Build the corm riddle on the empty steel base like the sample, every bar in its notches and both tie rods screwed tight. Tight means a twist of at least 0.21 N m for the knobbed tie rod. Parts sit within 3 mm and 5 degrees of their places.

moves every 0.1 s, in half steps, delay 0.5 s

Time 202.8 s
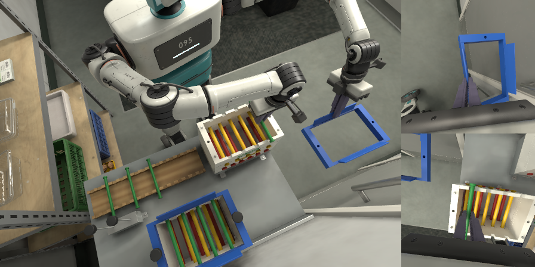C568 R547663328498600509407502462010e474596307 L625682340513594468536466413005e596603432

R496510504494500498500
R498508500492500496500
R500508498492502496500
R500508496492502496510
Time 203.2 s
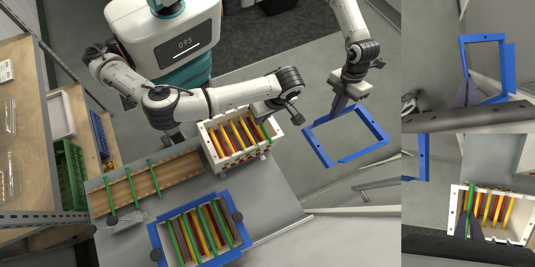C568 R547668328498600509408502462010e475598306 L625682340513594468536466413005e596603432

R498506496494500498508
R498502498
hold
hold
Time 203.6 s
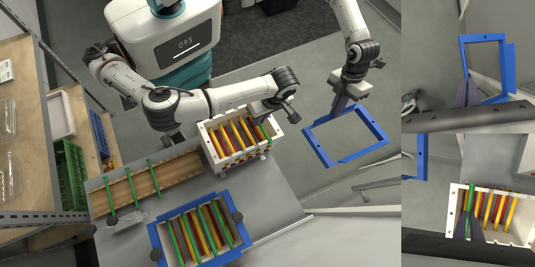C568 R547670329500600504408502461010e474597306 L625682340513594468536466413005e596603432

hold
hold
hold
R500468500
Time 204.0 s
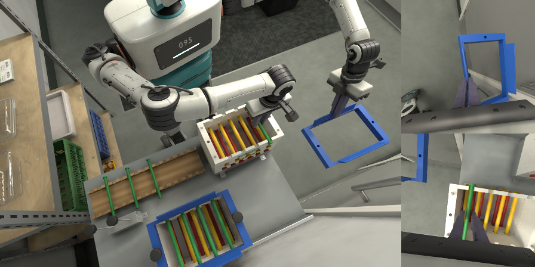C568 R547671328501600501408501462018e474597306 L625682340513594468536466413005e596603432

R496440498
R480446493
R459464484500500502500
R436474469
R418478456498500504500e425474454
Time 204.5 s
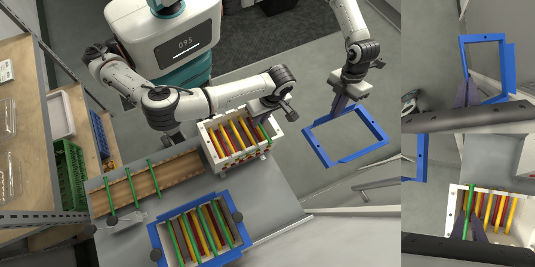C568 R547669328501600501408501462018e474596306 L625682340513594468536466413005e596603432

R411482445e422478456
R415488438498500504500e420488458
R415496436
R415500436498500506500
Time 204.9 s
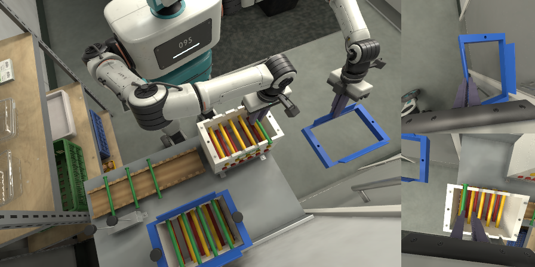C568 R540660326500600501408501462018e470591304 L625682340513594468536466413005e596603432

R413510441498500506500
R413520447498500506500
R413532451498500506500e425514480
R413542455498500506500e425518484
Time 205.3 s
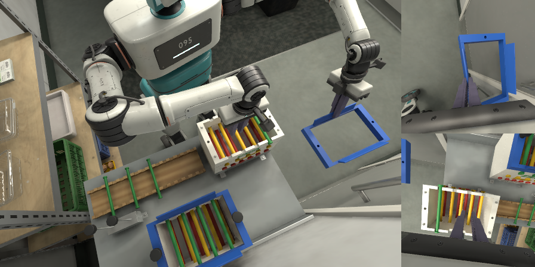C568 R519657311499600499408499462018e447587291 L625682340513594468536466413005e596603432

R418552460498500506500e431524488
R420558464496500506500e437526491
R422562468496500506500
R424566470498500506500
